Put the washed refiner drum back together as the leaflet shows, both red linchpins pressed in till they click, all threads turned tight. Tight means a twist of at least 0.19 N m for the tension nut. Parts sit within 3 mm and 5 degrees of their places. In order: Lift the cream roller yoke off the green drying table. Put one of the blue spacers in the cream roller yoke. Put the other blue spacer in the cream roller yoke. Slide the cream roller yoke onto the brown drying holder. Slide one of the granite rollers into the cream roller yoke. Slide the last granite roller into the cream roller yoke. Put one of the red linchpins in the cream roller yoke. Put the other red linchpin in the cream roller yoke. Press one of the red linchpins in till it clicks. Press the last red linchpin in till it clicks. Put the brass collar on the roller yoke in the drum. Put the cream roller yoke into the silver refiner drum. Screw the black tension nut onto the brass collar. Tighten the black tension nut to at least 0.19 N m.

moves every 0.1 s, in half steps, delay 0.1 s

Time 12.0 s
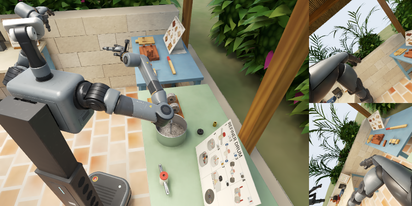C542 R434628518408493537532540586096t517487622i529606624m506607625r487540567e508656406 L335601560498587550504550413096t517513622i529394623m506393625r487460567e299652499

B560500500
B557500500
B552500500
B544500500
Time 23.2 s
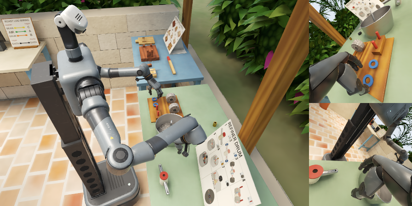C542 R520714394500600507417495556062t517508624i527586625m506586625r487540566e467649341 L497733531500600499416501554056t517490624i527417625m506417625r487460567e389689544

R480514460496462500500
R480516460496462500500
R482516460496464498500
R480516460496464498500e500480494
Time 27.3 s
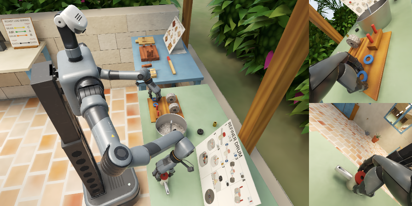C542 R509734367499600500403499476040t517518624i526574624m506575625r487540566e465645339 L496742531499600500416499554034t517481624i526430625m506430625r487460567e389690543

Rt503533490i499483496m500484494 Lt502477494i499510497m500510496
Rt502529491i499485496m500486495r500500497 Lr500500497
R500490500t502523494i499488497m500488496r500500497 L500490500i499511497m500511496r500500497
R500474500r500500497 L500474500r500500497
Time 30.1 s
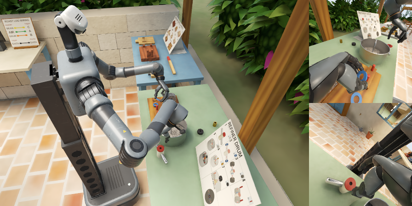C542 R504718409499600499402499481059t517509624i527585625m506585625r487540566e479649348 L505722507457575450416487553031t517478623i526431624m506430625r487458557e417686539

R506522494500468498500e518490512
R502516496500474498500e514490508
R502508498500484500500e510492506
R500504500
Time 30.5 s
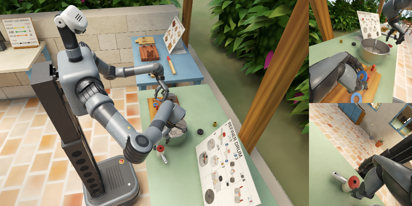C542 R505723408500600499409500459062t517508624i527586625m506586624r487540566e483647352 L505722507457575450416487553031t517478623i526431624m506430625r487458557e417686539

hold
hold
R500514500502502498500
R500528500
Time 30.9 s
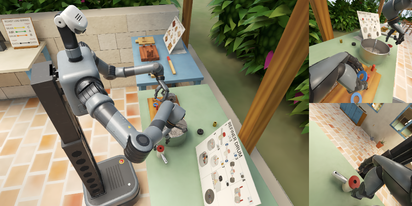C542 R505724408500600500409500459062t517508624i527586625m506586624r487540566e483647352 L505722507457575450416487553031t517478623i526431624m506430625r487458557e417686539

R500538500500502500500
R502540500
R500534502
R500524500
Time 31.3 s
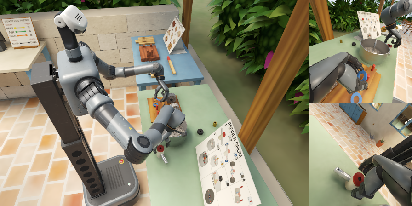C542 R505732408500600500409500460062t517508624i527586625m506586624r487540566e483651353 L505722507457575450416487553031t517478623i526431624m506430625r487458557e417686539

R500514500
hold
hold
hold
Rt500504500i500496500m500495500
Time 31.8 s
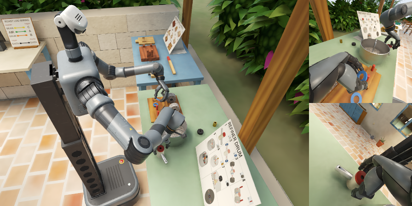C542 R505735408500600500409500460062t517508624i527586625m506586624r487540566e483653354 L505722507457575450416487553031t517478623i526431624m506430625r487458557e417686539

hold
Rt500504500i500496500m500495500
Rt500504500i500496500m500495500
Ri500495500m500495500
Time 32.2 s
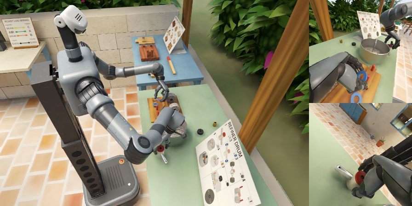C542 R505734408500600500409500460053t517512624i527582625m506580625r487540566e483652354 L505722507457575450416487553031t517478623i526431624m506430625r487458557e417686539

Rt500504500i500495500m500495500
Rt500504500i499494500m500495500
Rt500504500i499494500m500495500
Rt500504500i499494500m500501500 Lt501479495m500512496r500499499
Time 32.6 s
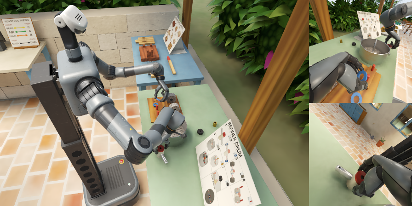C542 R505734408500600500409500460042t517516624i526575625m506575625r487540566e483652354 L505722507457575450416487553031t517478623i526431624m506430625r487458557e417686539

Rt500505500i499493500m500502500
Rt500506499i500496499m500496499
Rt501518496i499490497m500489497r500501498
Rt502520495i499489497m500489497r500500497
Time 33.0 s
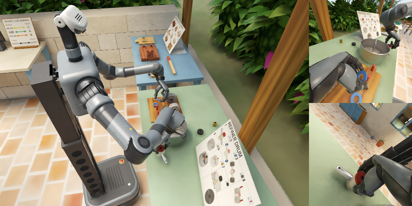C542 R505734408500600500409500460038t517519624i526572625m506573624r487540566e483652354 L505722507457575450416487553031t517478624i526431624m506431625r486457556e417686539

Rt502522495i499488497m500490497r500500497
R498488500t502523494i499488497m500489497r500500497 L502496494496500504500
R498472500r500500497 L506492486488500510500
R500456500t502524494i499487497r500500497 L510488478480498516500
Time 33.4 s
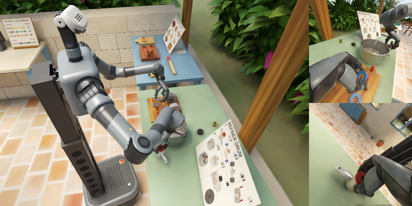C542 R505733408500600500409500460036t517520623i526572625m506573624r487540562e483652354 L505721506455573448416487553031t517478624i526431624m506431625r486457556e418686539

R500440500t503527492i499485496m500487495r500500497 L510484470476498522500
R500434500t504530491i499483496m500485495 L512484466472498524500
R498432502t504532490i499483495m500484494r500501498 L512482466472496524500
R492434510500508500500r500501498 L512482466472496524500
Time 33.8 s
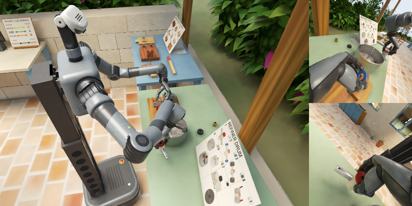C542 R505721408500600500409501460035t516520623i526571625m506572624r487540559e483646351 L508717499446553434418484555031t517478624i526431624m506431625r486457556e425684535

R484436524500520500500 L510484466472498526500
R476450534500530502500 L510484464472498526500e530484490
R474468540500536502500r500502499 L512484464472496524500e528482494
R472480544500538502500 L508484462472496524500e524486492
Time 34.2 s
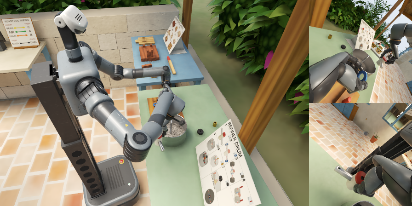C542 R501709414500600500403500476035t516520624i526571625m506572624r487541557e483640350 L511712491440526424420481557031t517478624i526431624m506431625r486457556e432682531

R474486548502538500500 L502484456472498524500e516494484
R476488550502536500500 L494486456478498518500e502506488
R480488552500536502500 L484492462488498510500e482514500
R482488558500538500500 L482498476e478514508
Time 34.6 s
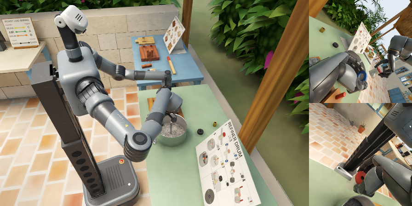C542 R496706424500600500400500504035t516520624i526571625m506572624r486543556e483641350 L511709481439502421422480559031t517478624i526431624m506431625r486457556e435680529

R486488564502538500500 L490500490e488506506
R490488568502536500500 Lt503479495
R494488570502536500500
R495488572502538500500
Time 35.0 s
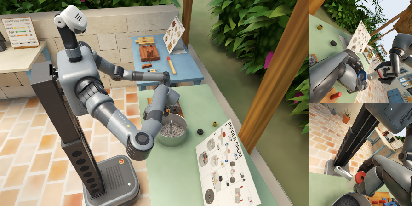C542 R493704439500600499405500532035t516520624i526571625m506572624r486543556e485644353 L509709479439501420422479559031t517479624i526431624m506431625r486457556e432682530

R497488574502538500500 L500498500
R496490568502534500500
R496490554502526500500
R498492536502516500500
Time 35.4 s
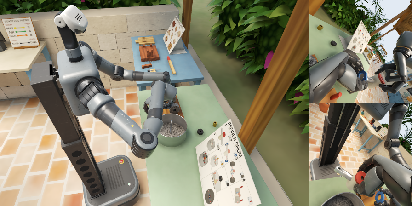C542 R492702454499600499417500556035t516520624i526571625m506572624r486543556e488650358 L509708479439502420422479559031t518479624i526431624m506431625r486457556e433682530

Re506498506
hold
hold
hold
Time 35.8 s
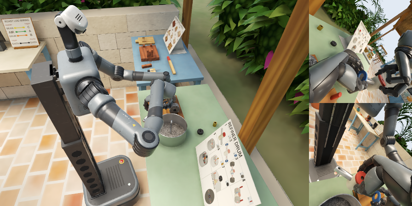C542 R492702457499600500420500560035t516520624i526571625m506572624r486543556e489650360 L509708479439502420422479559031t518479624i526431624m506431625r486457556e432682530

hold
L494502502498496502500
Rt505532490 L490504502496494502500
L490502496496496502500
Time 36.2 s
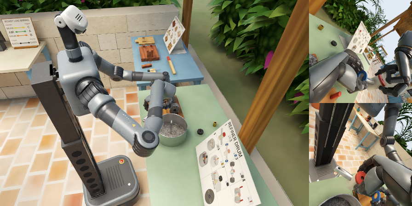C542 R492702457499600500420499560035t516520624i526571625m506572624r486543556e489650360 L509709479441500419421479558031t518479624i526431624m506431625r486457556e431683530

L490498490
L488498484
L486500480
L480498474
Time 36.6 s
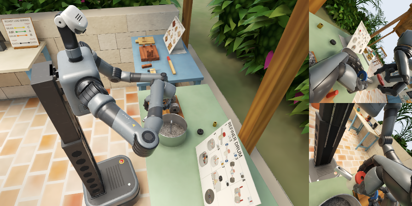C542 R492702457499600500420499560035t517520624i526571625m506572624r486543556e489650360 L506709476442499419421479557031t518479624i526431624m506431625r486457556e428685530

L474498468
L470498464500498500500t501479495
L472498464
L476498468
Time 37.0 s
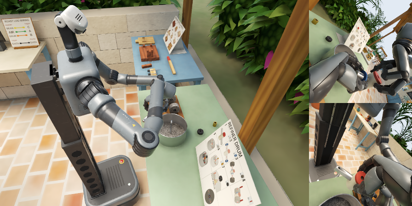C542 R492702457499600500420499560035t517520624i526571625m506572624r486543556e489650360 L501709469442499418420479557031t518479624i526431624m506431625r486457556e422689529

L482498476
L490500488
hold
hold
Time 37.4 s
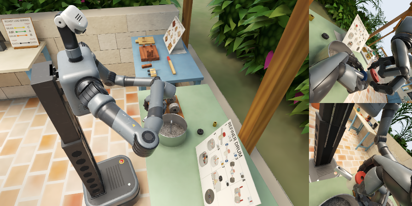C542 R492702457499600500420499560035t517520624i526571625m506572624r486543556e489650360 L498709465442499418420479557031t517479624i526431624m506431625r486457556e418691527

hold
Lt500489498i500506499m500506498
L500498502t501500500i500501500m500501500
L500500500t500501500i500499500m500499500
Lt500501500i500498500m500498500
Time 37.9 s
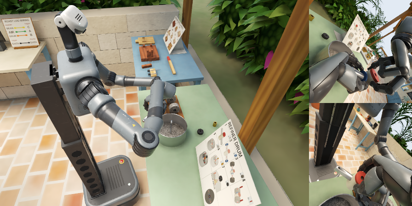C542 R492702457499600500420499560035t517520624i526571625m506572624r486543556e489650360 L498709465442499418420479557034t518481624i526431625m506430625r486457556e418691527

Lt500501500i500498500m500498500
L502498504t500502500i500497500m500497500
L512498516t500507500i501492500m500491500r500502504
L522500532t499508500i501489500m500489500r500503506
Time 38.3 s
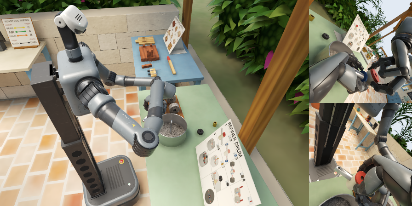C542 R492702457500600500420499560035t517520624i526571625m506572624r486543556e489650360 L499709466442499418420479557039t518483624i526427625m506427625r486457556e418691527

L532502544r500502507
L538502552502502498500r500501506
R500498502500502500500 L534504556508502494500r500500504
R500496502 L524508554514500490500
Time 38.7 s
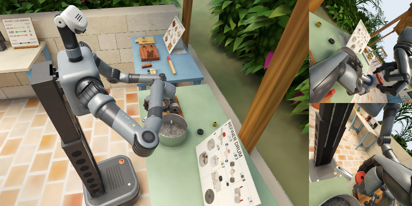C542 R492702457500600500420500560035t517520624i526571625m506572624r486543556e489650360 L506709476442500419420480557056t517490624i527417625m506417625r487460565e425687529

R506494508500510500500 L510512544522500484500r500500501
R512490516500520500500 L498512534528500478500r500500501
R518488524500528500500 L492512530530500478500
R524486526500534498500 L488514528530500478500
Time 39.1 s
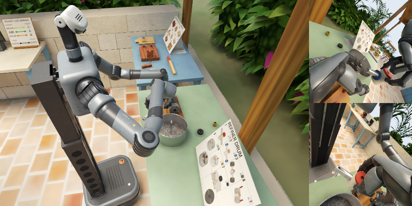C542 R494701459499600500427500569035t517520624i526571625m506572624r486543556e489650360 L508712485443522421418480553056t517490624i527417625m506417625r487460566e427684534

R526486528500536498500 L490514528530500478500
R526486530500536500500 L490514528530500478500
R526486530502536500500 L490514526530500478500e472496532
R526486530502534498500 L490514526528500478500
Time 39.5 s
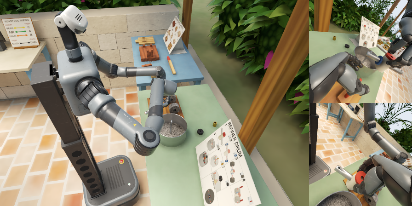C542 R500699466500600499449500586035t517520624i526571625m506572624r486543556e490651362 L506717492449549429415482549056t517490624i527417625m506417625r487460567e421684540

R524486528500534498500 L490514526528500478500
R524486528500536500500 L490514526528500478500
R526486528502536500500 L490516524530500478500
R526486528502536498500 L490516526530500478500
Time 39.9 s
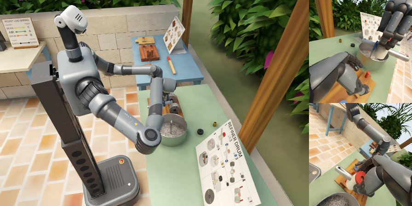C542 R506697473499600499474501597035t517520624i526571625m506572624r486543556e491652364 L504721498459571443412485545056t517490624i527417625m506417625r487460567e414683546

R524486530500534498500 L488514526528500478500
R524484530500534498500 L488514524528500478500
R526484530500536498500 L488516524530500478500
R526486528500536500500 L490518524530500478500
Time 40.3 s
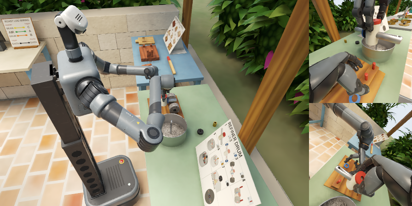C542 R512694479500600499501501600035t517520624i526571625m506572624r486543556e493654368 L502725505472588462410490542056t517490624i527417625m506417625r487460567e406683550

R526486528500536498500 L490518524530500480500
R524486528500536498500 L488518524530500480500
R524486528502536500500 L488518526530500478500
R526486528502534498500 L488518524528500478500
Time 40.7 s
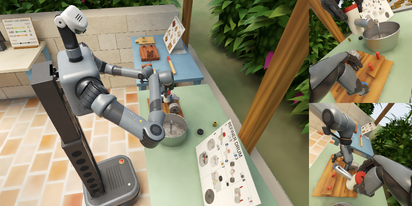C542 R517692486500600499529501596035t517520624i526571625m506572624r486543556e495657375 L500730511487598484409494540056t517490624i527417625m506417625r487460567e399683552

R526486530500534498500 L490514518524500482500
R524486530500536500500 L492510514518500486500
R524486528500536500500 L496506508
R526486528500536498500
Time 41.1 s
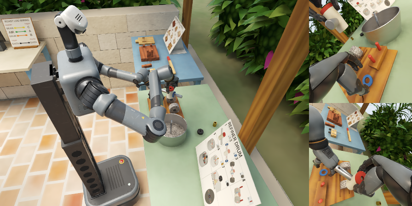C542 R523690493500600499553501585035t517520624i526571625m506572624r486543556e497660383 L499733515499600500408499540056t517490624i527417625m506417625r487460567e392684551

R526486530500534498500
R524488528500534500500
R520488522500528500500
R514490516500520498500
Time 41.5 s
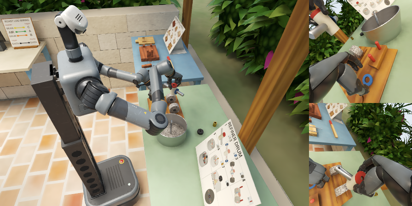C542 R529687499499600498574501568035t517520624i526571625m506572624r486543556e499661394 L499733516499600500408499540056t517490624i527417625m506417625r487460567e391684551

R506494508500512498500
hold
hold
hold
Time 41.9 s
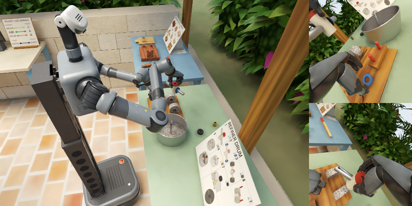C542 R530687501500600499579501562035t517520624i526571625m506572624r486543556e500661398 L499733516499600500408499540056t517490624i527417625m506417625r487460567e391684551

hold
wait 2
R498494498
hold
hold
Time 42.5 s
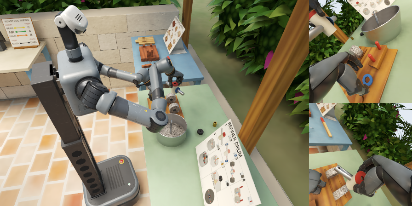C542 R530687501500600499578501562035t517520624i526571625m506572624r486543556e500661398 L499733516499600500408499540056t517490624i527417625m506417625r487460567e391684551

hold
L498514500
L498526498502498500500
L500534498
L500536498
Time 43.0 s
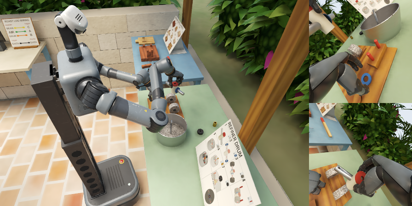C542 R530687501500600499578501562035t517520624i526571625m506572624r486543556e500661398 L499736516499600500408499539056t517490624i527417625m506417625r487460567e391685550

Rt503532490i499484496m500485495 L498530498
L498522500
L498512500
hold
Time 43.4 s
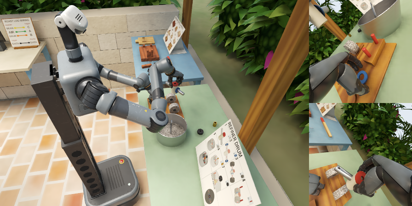C542 R530687501500600499578501562035t517520624i526571625m506572624r486543556e500661398 L499743516499600501408499539056t517490624i527417625m506417625r487460567e391686548

hold
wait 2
Lt500498500i500503500m500503500
Lt500496500i500505500m500505500
Lt500496500i500505500m500506500
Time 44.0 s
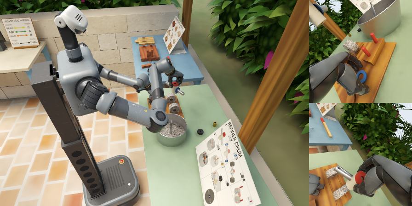C542 R530687501500600499578501562035t516520624i526571625m506572624r486543556e500661398 L499743515499600501408499539054t517489624i527419625m506418625r487460567e391686548

Lt500496500i500505500m500506500
Lt500496500i500505500m500506500
Lt500496500i500505500m500506500
Lt500496500i500505500m500506500
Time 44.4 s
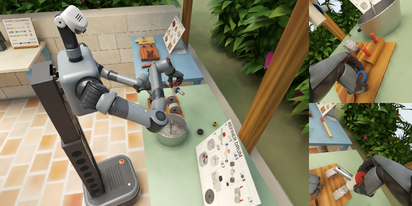C542 R530687501500600499578501562035t516520624i526571625m506572624r486543556e500661398 L499743515499600501408499539042t517484624i526425625m506426625r487460567e391686548

Lt500496500i500505500m500506500
Lt500495500i500505500m500506500
Lt500500499i500505500m500501499
Lt500498499i500501500m500502499
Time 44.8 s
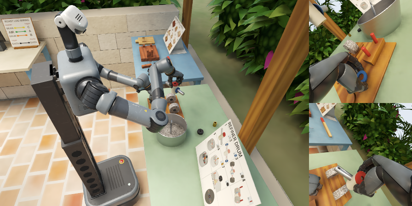C542 R530687501500600499578501562035t516520624i526571625m506572624r486543556e500661398 L499743515499600501408499539034t517482624i526431625m506431626r487460567e391686548

Lt501489498i500503499m500506498r500500499
Lt501480497i500506498m500509497r500500497
Lt502476495i499509497m500512496
L500496500r500500497
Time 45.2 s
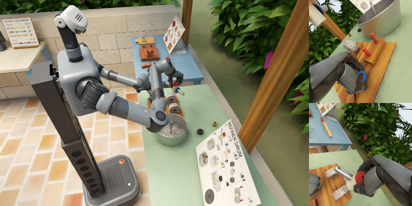C542 R530687501500600499578501562035t516520624i526571625m506572624r486543556e500661398 L499743516499600501408499539032t517480623i525432624m506431625r487460565e391686548

L500482500i499509498r500500497
L500466500t501481496i499508498m500511496r500500497
L500452502492496498500t501484497i500506499m500509497r500500497
L502446506482492496500r500500497
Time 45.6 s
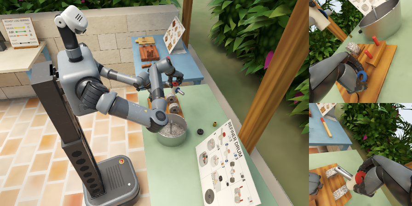C542 R530687501500600499578501562035t516520624i526571625m506572624r486543556e500661398 L499738515499600500408499539032t517480624i525432624m506432625r487460561e391686549

L504454510474490494500
L506464512470488492500r500499498
L506470514468486492500
L506472512468484494500
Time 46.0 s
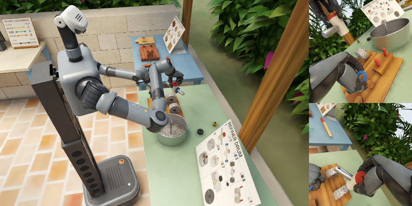C542 R530687501500600499578501562035t516520624i526571625m506572624r486543556e500661398 L500728517506598480405512529032t517480624i525432624m506431625r487459558e387684551

L506472512468486494500r500499499
L506472512468486492500
L506472512470486492500
L504472510468486492500
